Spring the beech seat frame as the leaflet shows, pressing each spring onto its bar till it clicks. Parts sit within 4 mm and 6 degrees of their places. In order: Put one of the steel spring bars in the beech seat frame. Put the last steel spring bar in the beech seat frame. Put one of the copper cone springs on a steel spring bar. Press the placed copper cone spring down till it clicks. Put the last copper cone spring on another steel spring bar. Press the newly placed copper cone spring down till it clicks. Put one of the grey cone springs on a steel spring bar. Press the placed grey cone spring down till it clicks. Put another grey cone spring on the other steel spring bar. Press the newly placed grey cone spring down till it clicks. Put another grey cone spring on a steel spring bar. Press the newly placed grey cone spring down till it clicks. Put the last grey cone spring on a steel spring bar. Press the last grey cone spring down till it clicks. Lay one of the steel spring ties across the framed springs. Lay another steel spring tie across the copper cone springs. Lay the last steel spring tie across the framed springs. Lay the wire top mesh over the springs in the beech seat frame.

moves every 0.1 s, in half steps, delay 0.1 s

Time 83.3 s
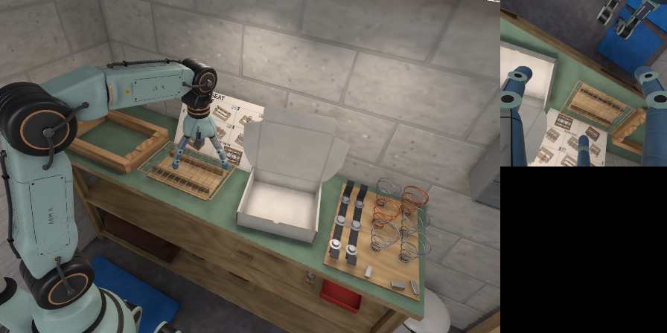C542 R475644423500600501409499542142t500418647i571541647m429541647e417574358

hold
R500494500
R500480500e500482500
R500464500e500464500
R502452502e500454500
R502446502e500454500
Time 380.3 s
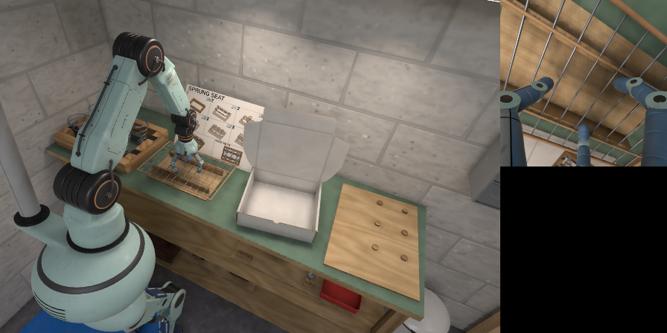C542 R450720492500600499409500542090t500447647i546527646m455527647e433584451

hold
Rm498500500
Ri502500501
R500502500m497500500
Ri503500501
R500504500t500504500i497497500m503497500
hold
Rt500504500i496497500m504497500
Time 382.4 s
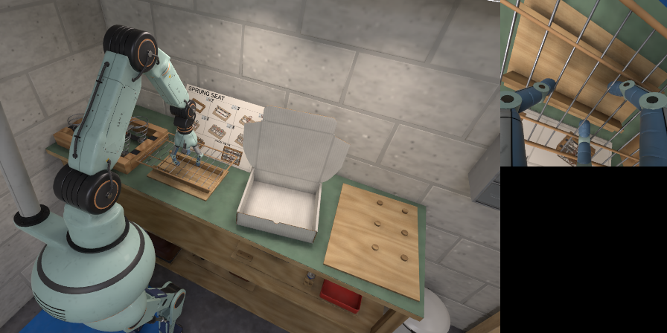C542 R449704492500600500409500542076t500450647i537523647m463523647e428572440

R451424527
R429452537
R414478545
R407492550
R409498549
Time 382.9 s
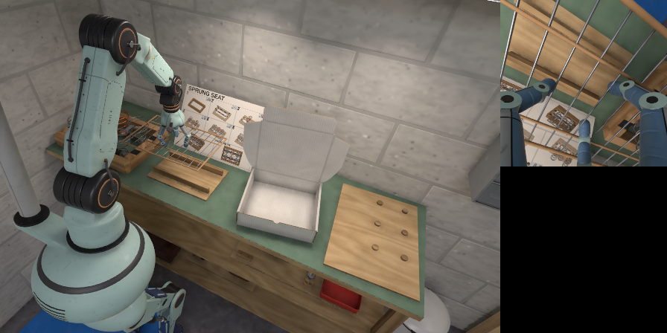C542 R432690501500600500409500542076t500450647i537523647m463523647e419569439

R407500548
R407500548
R409500549
R409498549
R407500548
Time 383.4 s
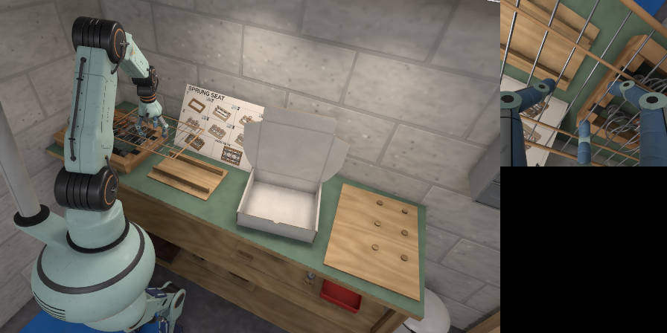C542 R409690513500600499409500542076t500450647i537523647m463523647e411573445

R410500547
R407498548
R410498547502502500500
R410500547
R407500548
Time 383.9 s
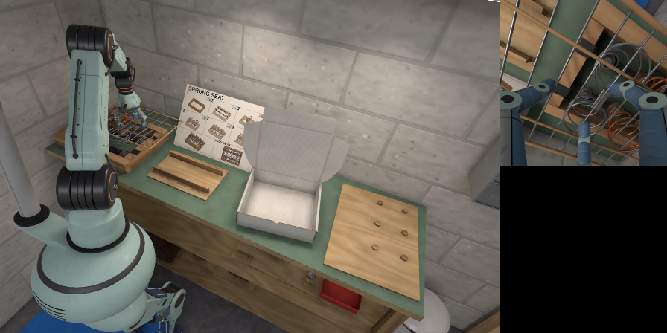C542 R384690526500600499409501542076t500450647i537523647m463523647e400581454

R407498548
R409498549
R416500545
R423502541
R447508526
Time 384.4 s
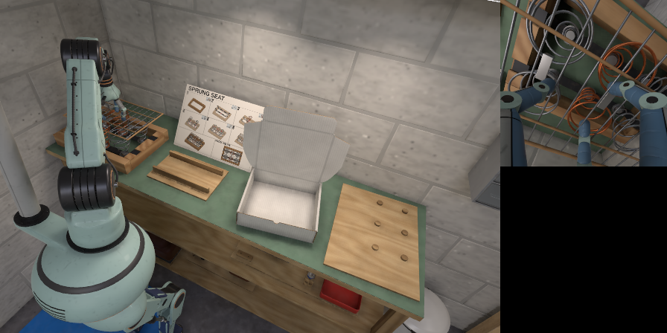C542 R357690539500600499410501543076t500450647i537523647m463523647e385598465

R473516514
R491512507
hold
hold
hold
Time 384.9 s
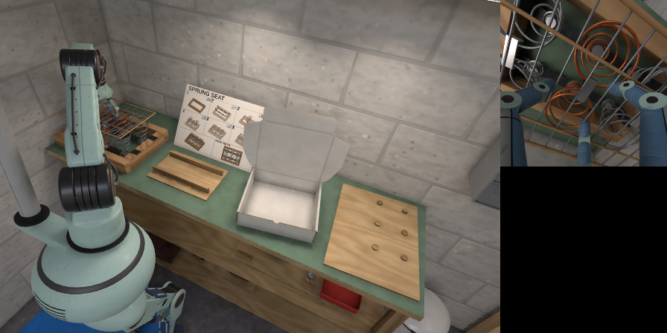C542 R351692542500600500409500543076t500450647i537523647m463523647e382602466

R501512496502500502500
R499524496501500504500
R499526496
R500522498
R500518500
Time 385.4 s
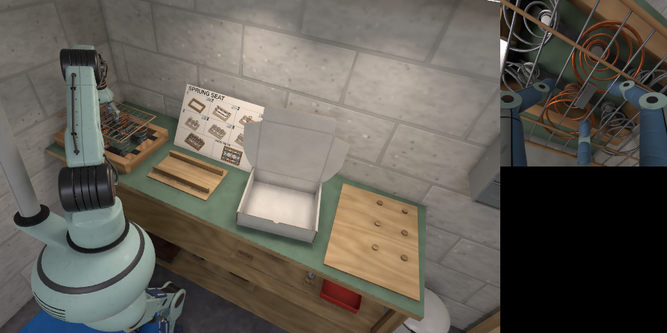C542 R351696542498600500410498543076t500450647i537523647m463523647e383602467

R500516500
hold
hold
hold
hold
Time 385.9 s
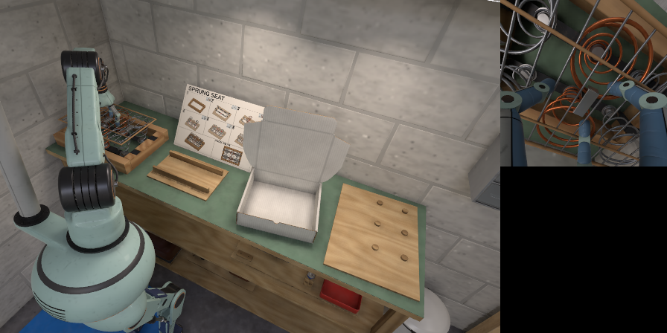C542 R351700542498600500410498543075t500451647i537523647m463523647e382604467

hold
R500502500t500505500i499498500m501498500
Rt500501500i503500500m497500500
Rt500498500i507502500m493502500
Rt500497500i508503500m491503500
Rt500497500i508503500m492503500
hold
Ri502501500m499501500
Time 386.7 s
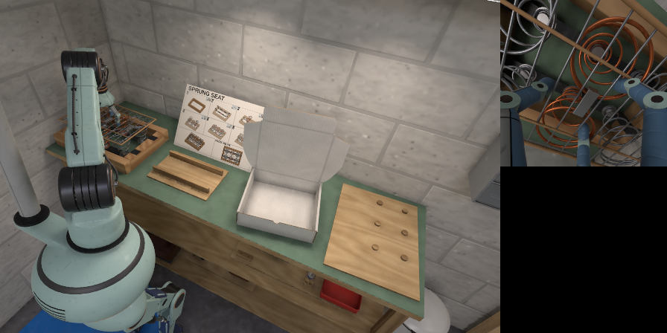C542 R351700542498600500410498543089t500447647i545526647m455526647e382604467

Rm499500500
R500494500
R500482500m498500500
R500470500m499500500
R500460500
R500448498
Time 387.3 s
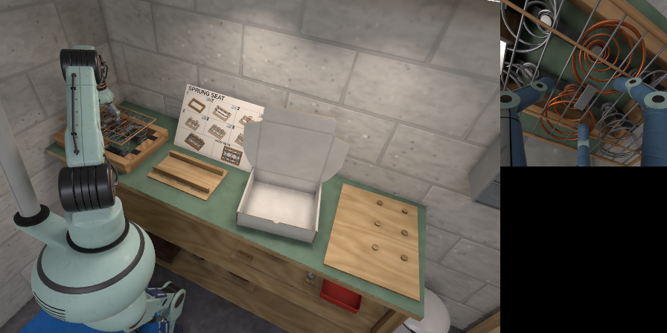C542 R351694542498600500410498543090t500447647i546527647m454526647e383601466

R499434496
R492422485
R483424467
R479430454
R478442450
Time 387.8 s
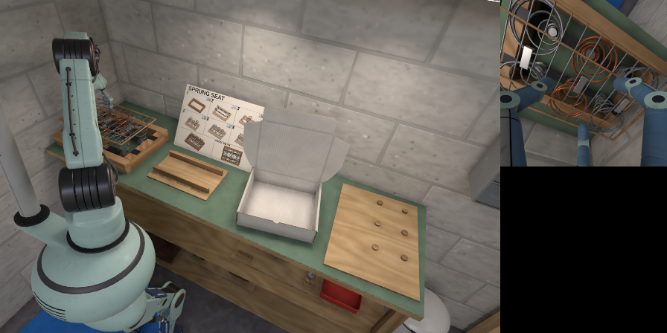C542 R348675535498600501410498542090t500447647i546527647m454526647e384589458

R481456456
R486470472
R492484485
R497494493
hold
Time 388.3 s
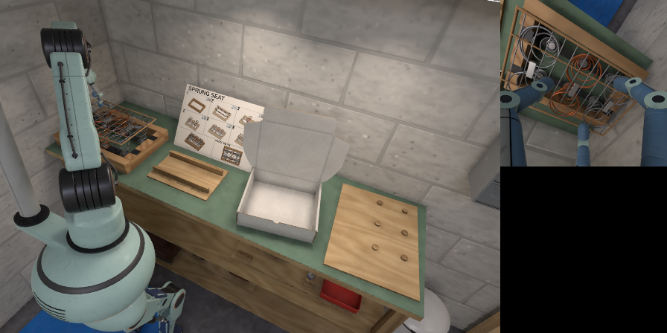C542 R345667528498600501409498542090t500447647i546527647m454526647e384583453

hold
hold
hold
hold
hold
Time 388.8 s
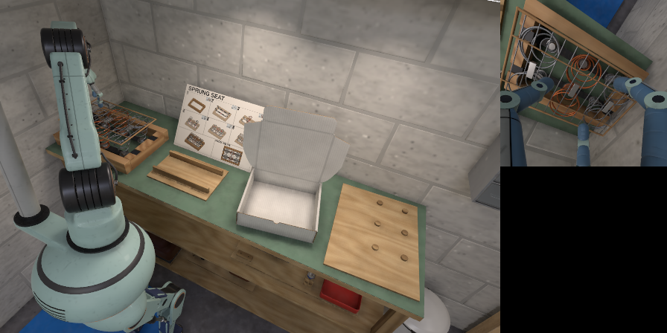C542 R345667528498600500409498542090t500447647i546527647m454526647e384583453

hold
hold
hold
hold
hold
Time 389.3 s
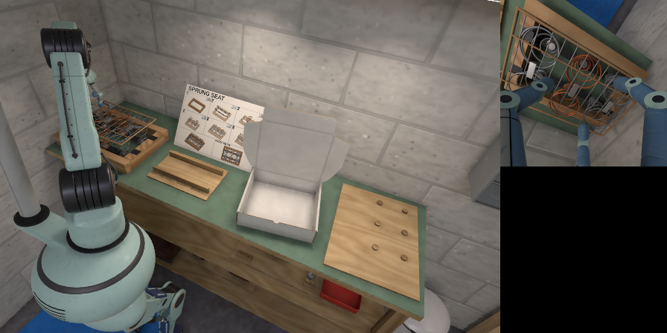C542 R345667528498600500409498542090t500447647i546527647m454526647e384583453

done
